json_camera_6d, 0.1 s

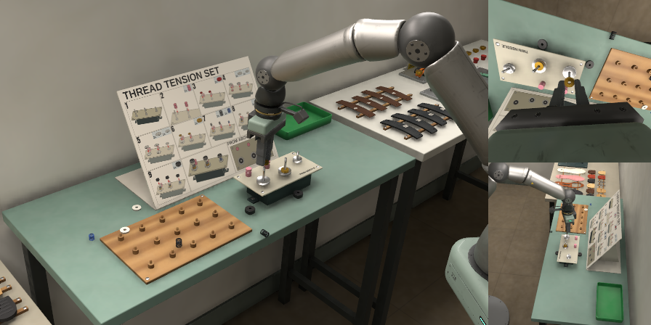R 47 -11 1432, -7 85 52, -50 42 -76, 19. Base. Camera 1685, 4 -86 -50
{"arm": {"position": [0.047, -0.011, 1.432], "rotation": [0.866, 0.313, -0.391, -0.495, 0.421, -0.760], "gripper": 0.019}, "base": [0.000, 0.000, 0.000]}

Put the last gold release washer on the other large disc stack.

{"arm": {"position": [0.047, -0.008, 1.433], "rotation": [0.865, 0.314, -0.391, -0.496, 0.422, -0.759], "gripper": 0.014}, "base": [0.000, 0.000, 0.000]}
